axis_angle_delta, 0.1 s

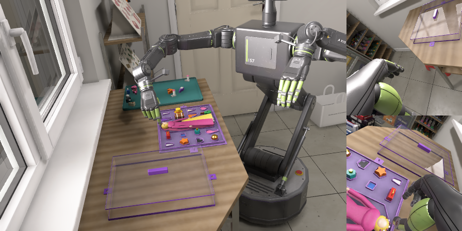R 616 -206 79, -13 14 -98, 72 69 0, 25, tips 15 19 124, 15 75 125, 6 43 74, -10 40 65, -22 39 59. L 454 289 241, 0 0 -100, -100 0 0, 96, tips 15 12 123, 21 -106 124, 4 -106 125, -13 -107 122, -28 -104 102. Base. Camera 1428 668 762, -62 -61 -49, -65 75 -11

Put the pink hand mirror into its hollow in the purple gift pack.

right position: -1.6 -5.9 0.1; rotation: -0.46 -0.43 -0.78 5.8; gripper: 2.1; thumb: 0.0 0.1 0.0; index: 0.0 -0.1 0.0; middle: 0.0 0.0 0.1; ring: 0.0 0.0 0.1; little: 0.0 0.0 0.0
left position: 0.0 -0.1 0.1; rotation: 0.96 -0.28 0.02 0.1
base: 0.0 0.0 0.0
